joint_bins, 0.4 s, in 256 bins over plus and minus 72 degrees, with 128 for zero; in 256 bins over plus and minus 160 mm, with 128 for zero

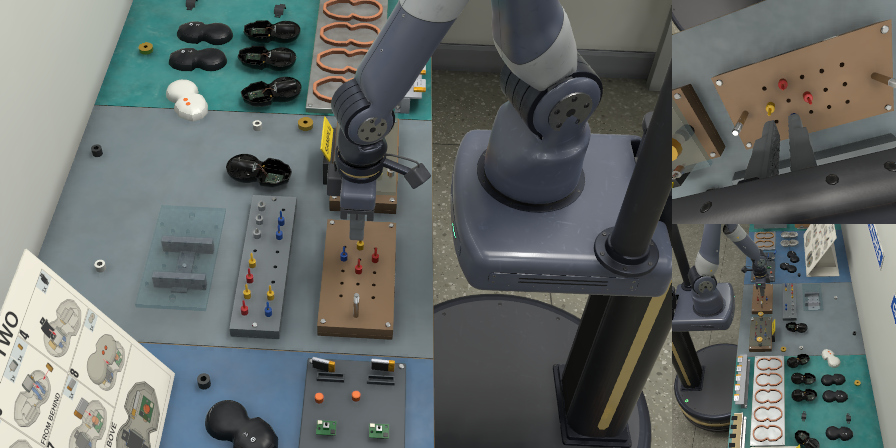R joints -22 27 123 0 29 22, 322 105 890, 1 1 -100, 2 100 1, 13. Torso joints 528. Base. Camera 313 1020 1902, 3 -67 -74, -100 -5 0

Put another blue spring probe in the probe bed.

141 138 107 128 139 114 29 128 128 128 128
